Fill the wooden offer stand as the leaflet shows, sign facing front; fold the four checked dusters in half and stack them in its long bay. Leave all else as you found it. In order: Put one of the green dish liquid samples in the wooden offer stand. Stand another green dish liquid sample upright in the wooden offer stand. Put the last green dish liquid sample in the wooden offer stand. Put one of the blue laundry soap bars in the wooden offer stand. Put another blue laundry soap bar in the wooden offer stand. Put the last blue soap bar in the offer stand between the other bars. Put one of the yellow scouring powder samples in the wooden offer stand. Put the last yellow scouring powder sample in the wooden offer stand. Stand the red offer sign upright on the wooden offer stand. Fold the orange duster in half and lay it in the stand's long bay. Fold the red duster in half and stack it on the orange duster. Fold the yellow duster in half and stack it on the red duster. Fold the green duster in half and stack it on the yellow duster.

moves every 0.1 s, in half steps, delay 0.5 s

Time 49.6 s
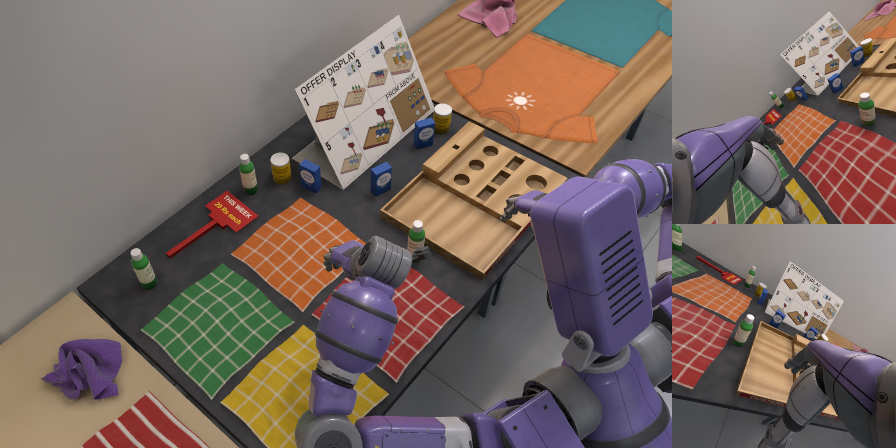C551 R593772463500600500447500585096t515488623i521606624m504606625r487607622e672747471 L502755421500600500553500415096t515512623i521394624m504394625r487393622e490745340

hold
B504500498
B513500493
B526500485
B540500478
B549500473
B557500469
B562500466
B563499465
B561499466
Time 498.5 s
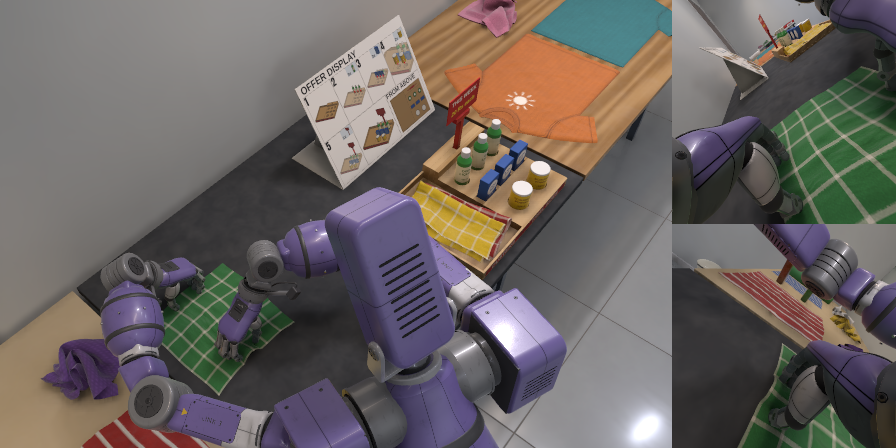C551 R441812419500600500434499425038t515520625i521573626m504574626r488572622e526766456 L404812453501600502434502425049t514493624i521429625m504429625r488428621e412775370

R505504507t500506500i500491499m500494500r500494500 L505504507i500505500m500506500r500504500
R505504507t500505500i500496499m500495500r500494500 L505502507i500506500m500506500r500504500
R505504507t500504500m500495500r500494500 L505502505i500506500m500506500r500504500
R505504507t500505500m500494500r500494500 L505504505i500506500m500506500r500504500
R505504505t499505500m500495500r500494500 L505502505i500506500m500506500r500504500
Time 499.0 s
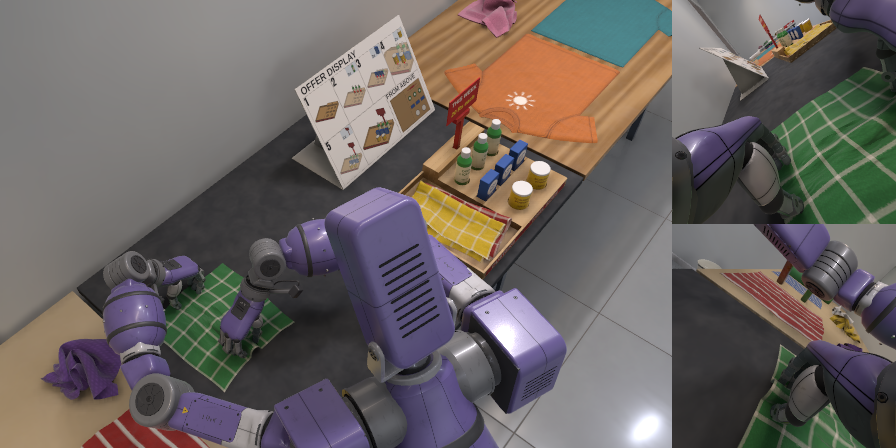C551 R442812420500600499434499425024t515526625i521566626m504564626r488564622e528766457 L405812455501600502434503425043t515494624i521436626m504436626r488434621e413775371

R505504505t499505500m500495500r500494500 L503502505i500506499m500506499r500504500
R505504507t500505500m500494500r500494499 L503504505i500506498m500506499r500504500
Rt500505500m500494500 L502502502i500505499m500506500r500504500
Rt500505500m500494499 Lt500489500i500501500m500501500r500507500
R502504502t500507500m500499499r500499500 Lt501479498i499505498m501502498r500508500
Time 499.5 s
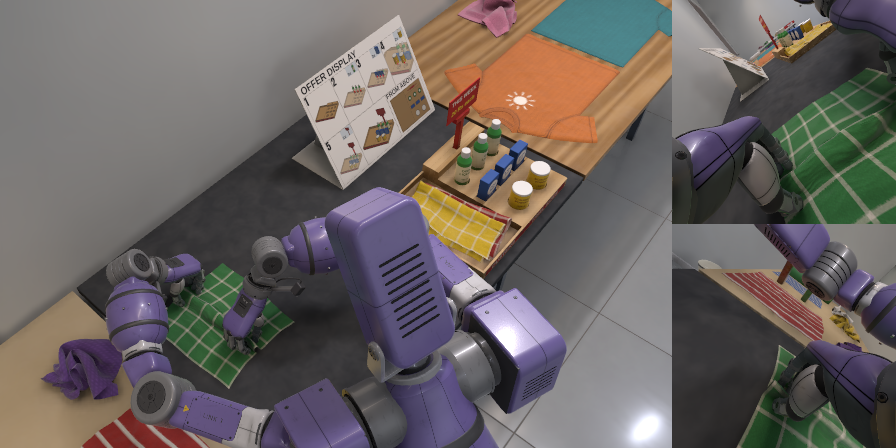C551 R443812421499600499434499425009t516534625i522563626m504555626r487554622e529766457 L407812456501600503434503425032t515492624i521446626m504445626r488441621e413776372

Rt500507499 Lt501471495i499511495m501506496
Ri500499500m500496498r500501500 Lt502472494i499512494m501507496
Rt501511495i499494498m501493497 Li499509496m500507498
Rt502519492i499489497m501490496 Lt501484496
Rt503524489i499487496m501488495 Lt501483495
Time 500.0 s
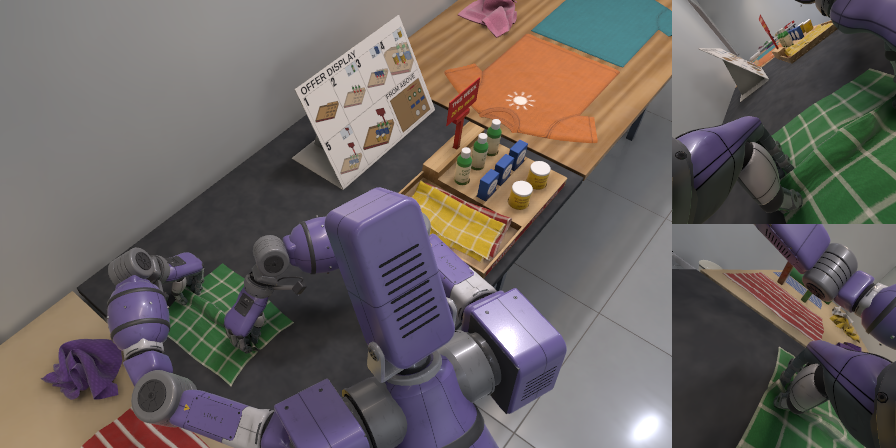C551 R444812422499600499434499424002t515539625i521561626m504551627r487547621e529767458 L407812457501600503434503425022t515489624i521452625m504451626r488447622e413776372

Lt501482495
hold
Lt502482494i501511495
Rt503524490
Ri499490496
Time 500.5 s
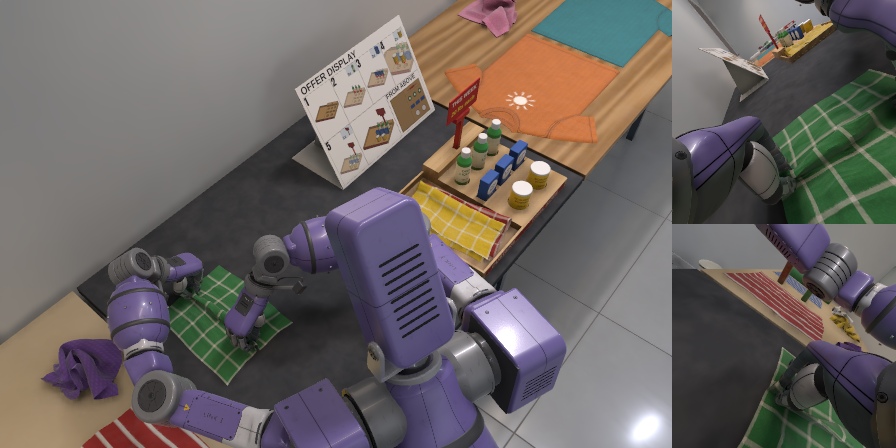C551 R444812422499600499434499425000t515543625i521557625m504552627r487548621e530766458 L407812457502600503434503425000t516470623i519456623m504458623r488453621e413776372

Rr500499500
Lt501482494
R502502502i500490496
L500500502
R500500502 L500498502
R500498500 L500496500
R500496500 L500496500
R500494500 L500496500
R500494500 L500494500
R500494500 L498492500
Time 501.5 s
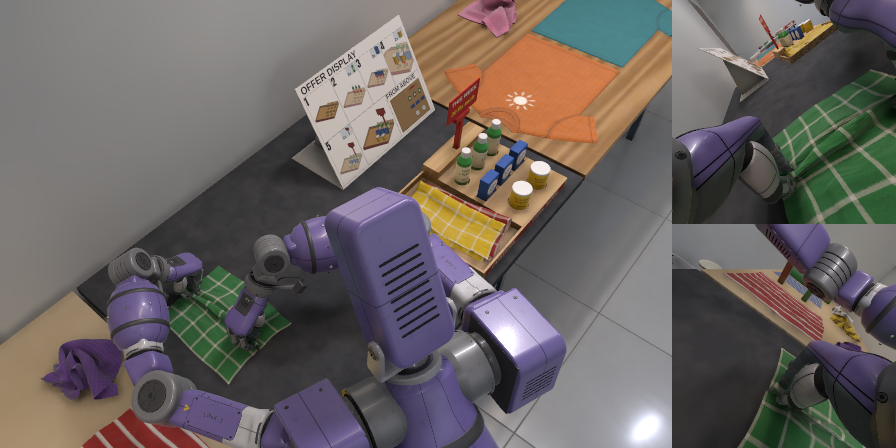C551 R444812422499600499434499425000t514543625i521557625m502551627r487548622e530766458 L407812457502600503434503425000t516470623i520456623m504458623r488453621e413776372

R502492498 L500492500
R502490498 L502490500
R504488501 L502486500
R506484499 L502484498e496486499
R506480499 L504482499498500502500
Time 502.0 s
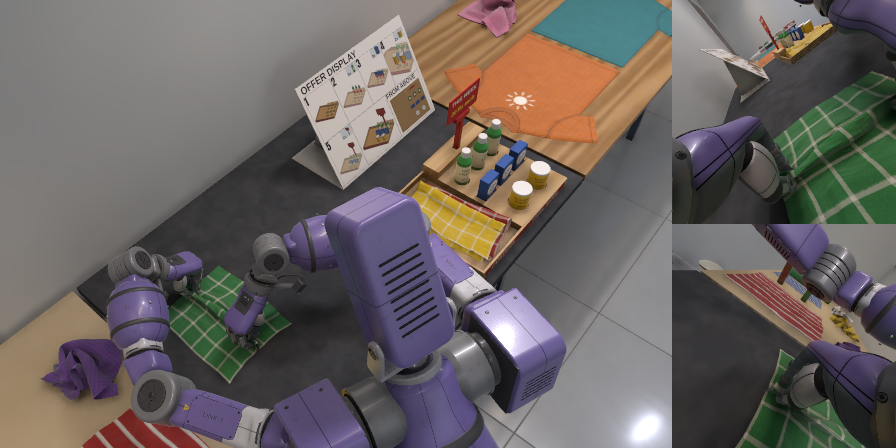C551 R444811422500600499434499425000t515544625i521557625m502551627r487548622e530766458 L407811457502600503434503425000t516470623i520456623m504458623r488453621e413775372

R506480499e504480503 L506480499
R508480500e504480503 L506478499
R508478500 L506478499
R508478500 L506478499
R508478500 L506478499
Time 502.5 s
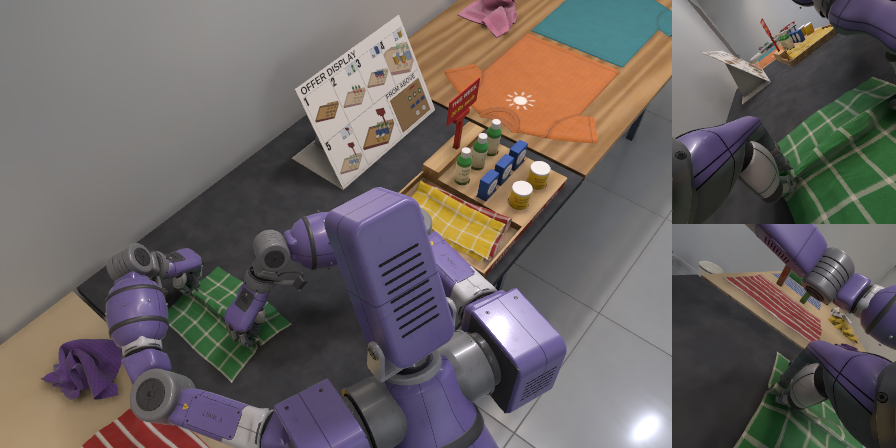C551 R445808423500600500434499425000t515544625i521557625m502551627r487548622e530764458 L408808457502600503434503425000t516470623i520456623m504458623r488453621e413773372

R511478498 L509478498498500502500
R515480497500500498500 L513478497
R521480496 L519480496
R527480495 L526480495
R534480493 L532480492
